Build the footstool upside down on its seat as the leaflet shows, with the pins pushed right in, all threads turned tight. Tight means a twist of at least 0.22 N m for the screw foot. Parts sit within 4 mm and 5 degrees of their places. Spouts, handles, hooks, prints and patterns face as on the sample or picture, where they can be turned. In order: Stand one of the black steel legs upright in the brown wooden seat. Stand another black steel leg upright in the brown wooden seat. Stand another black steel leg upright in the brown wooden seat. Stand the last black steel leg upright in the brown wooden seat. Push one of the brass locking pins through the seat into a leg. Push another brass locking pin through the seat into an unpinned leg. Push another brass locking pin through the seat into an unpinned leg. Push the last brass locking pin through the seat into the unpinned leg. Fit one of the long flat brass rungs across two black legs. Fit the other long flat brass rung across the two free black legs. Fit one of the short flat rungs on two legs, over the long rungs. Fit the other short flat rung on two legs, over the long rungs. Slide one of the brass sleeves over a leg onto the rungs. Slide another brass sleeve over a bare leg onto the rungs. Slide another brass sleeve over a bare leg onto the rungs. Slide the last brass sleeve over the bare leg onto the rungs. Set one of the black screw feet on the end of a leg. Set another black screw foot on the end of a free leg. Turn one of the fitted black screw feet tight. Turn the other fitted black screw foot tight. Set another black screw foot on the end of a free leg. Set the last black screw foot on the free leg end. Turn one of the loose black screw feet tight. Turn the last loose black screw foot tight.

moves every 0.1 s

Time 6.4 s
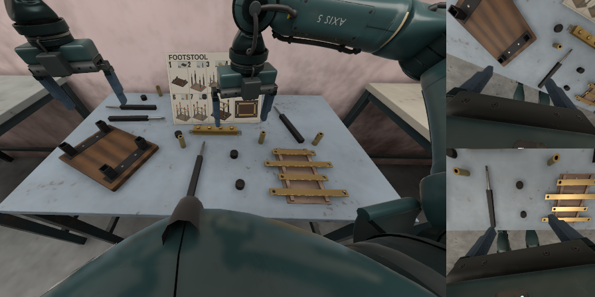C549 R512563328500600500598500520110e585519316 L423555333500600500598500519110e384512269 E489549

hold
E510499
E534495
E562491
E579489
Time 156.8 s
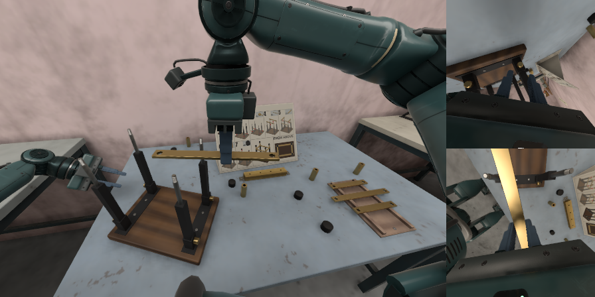C534 R498546311500600500506500600021e571508311 L411601349579557522520443580031e378566262 E490534

R439491495500506501500e441487500
R438494495501506501500e440490496
R438497496501507501500e441494492
R440501496500507501500e442498489
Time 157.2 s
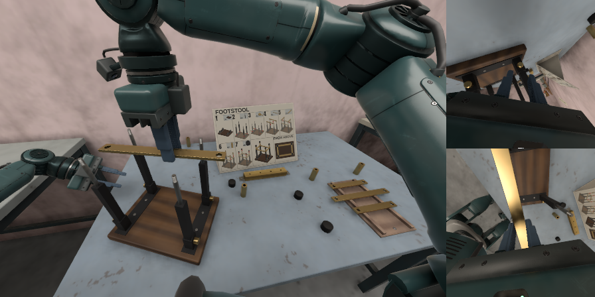C534 R473543309500600500515500599021e546504309 L411601349579557522520443580031e378566262 E490534

R449505497500506501500e451502489
R459508498500505501500e462504491
R475512499
R487513500
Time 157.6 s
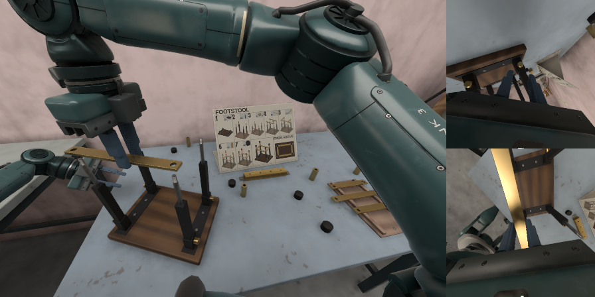C534 R455547307500600499522501598021e529505306 L411601349579557522519443579031e378566262 E490534

R496509501
hold
hold
hold
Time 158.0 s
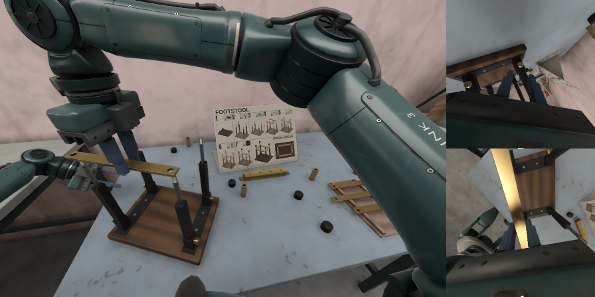C534 R454549307500600499522501598021e528506306 L411602349579557522519443580031e378566262 E490534

R502502501500501501500
R503505502
R503507502
R501508501
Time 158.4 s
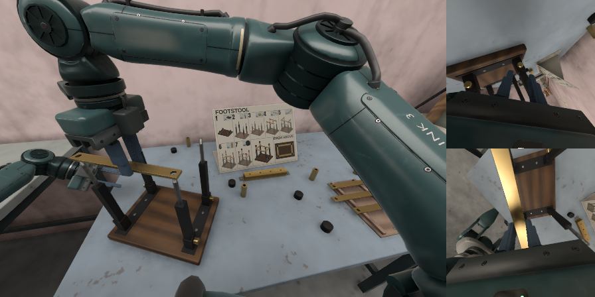C534 R455552308499600499523501597021e530507307 L411602349579557522520443580031e378566262 E490534

R500510500
R500512500
R500516500
R500520500
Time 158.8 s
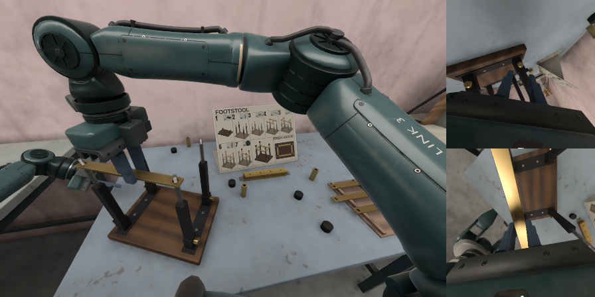C534 R455558308499600499523501597021e530510309 L411602349579557522520443580031e378566262 E490534

R500524500
R500526500e502509505
R500526500e501508504
R500523500e502509504
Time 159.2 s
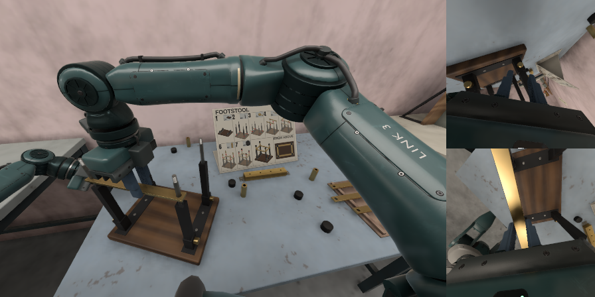C534 R455567308499600499523501597021e530514311 L411602349579557522520443580031e378566262 E490534

R500517500e501507503
R500511500
R500505500
hold
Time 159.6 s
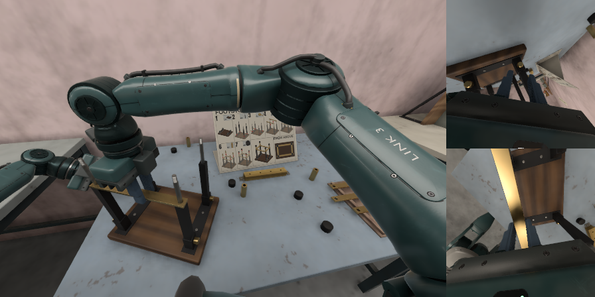C534 R455573308499600499523501597021e530516312 L411601349579557522520443580031e378566262 E490534

hold
R500501500500500500514
hold
hold
hold
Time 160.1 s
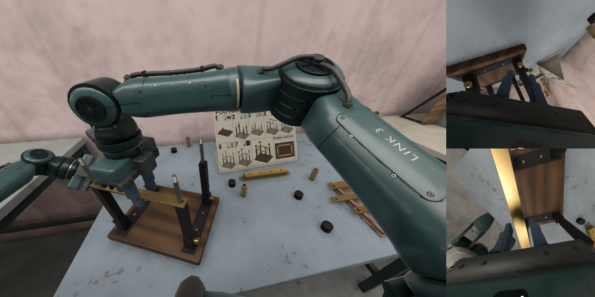C534 R455573308499600499523501597035e530516312 L411601349579557522519443580031e378566262 E490534

hold
hold
R500492500
R502484501
R512476506500506500500
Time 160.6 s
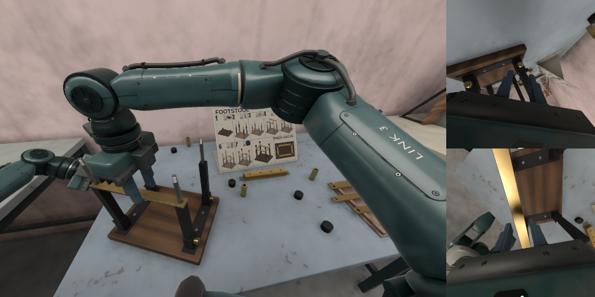C534 R456569308499600499523501597035e531515311 L411601349579557522519443580031e378566262 E490534

R525475513500512500500
R541481521500519500500e541487505
R552491527500524500500e552490505
R557497529500527500500e556495504
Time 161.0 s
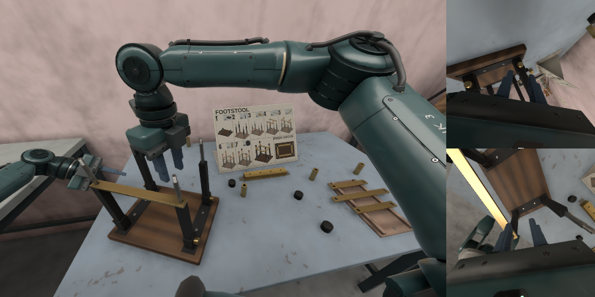C534 R473562317498600500550501586035e546510313 L411601349579557522519443580031e378565262 E490534

R558498529500528500500e555498501
R558498529500528500500e553500498
R559498530500528499500e551501494
R559498530500528499500e548502491
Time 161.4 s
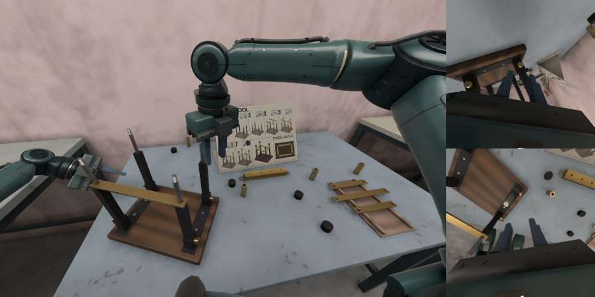C534 R498561330498600500580501559035e568510312 L411601349579557522519443580031e378566262 E490534

R558498529500527499500e545503489
R558499528499527500500e542505488
R559501527500528500500e541507486
R560505524500528499500e539509485
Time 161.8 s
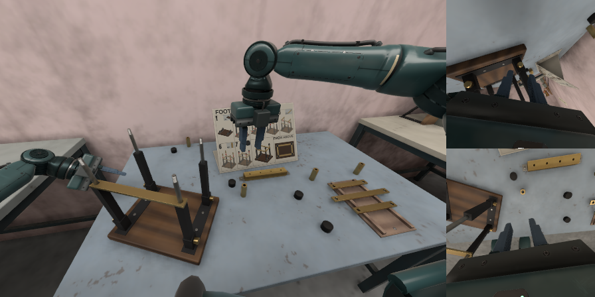C534 R522561341498600500597502523035e587512307 L411601349579557522519443580031e378566262 E490534

R560509521500528499500e537511484
R561513518500528499500e536513482
R561516514500527500500e535515480
R560520510500526500500e534517479
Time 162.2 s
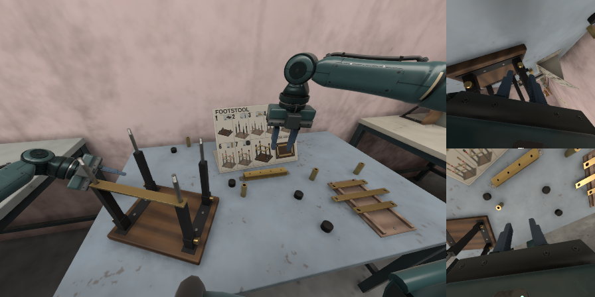C534 R547567348498600500599502484035e602517299 L411601349579557522519443580031e378566262 E490534

R559523507500526499500e532518478
R558528504500525499500e530519477
R558530501500524499500
R557531499500524500500
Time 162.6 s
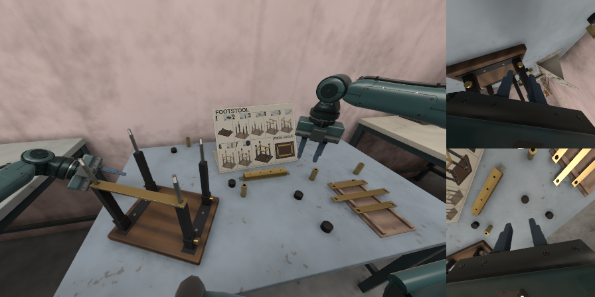C534 R571579349499600500587501450035e615526290 L411602349579557522519443580031e378566262 E490534

R556532498500524500500
R556532499501524499500
R556531499501524499500
R556531499500524500500
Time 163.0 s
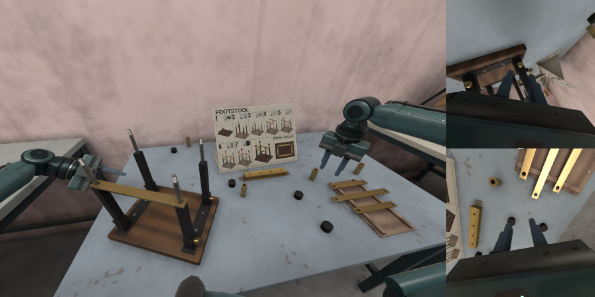C534 R592591348499600501567501426035e623535280 L411602349579557522519443580031e378566262 E490534

R557532499500524500500
R557532499500524499500
R555531498500523499500
R551528499500522500500
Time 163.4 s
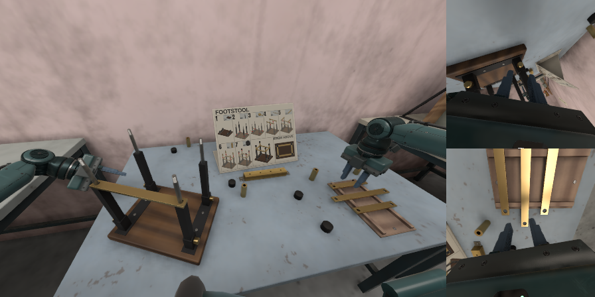C534 R618605348499600501535501406035e626540274 L411602349579557522519443580031e378566262 E490534

R544525499501519500500
R532518499501514499500
R520511500500508499500
R508504501500503500500
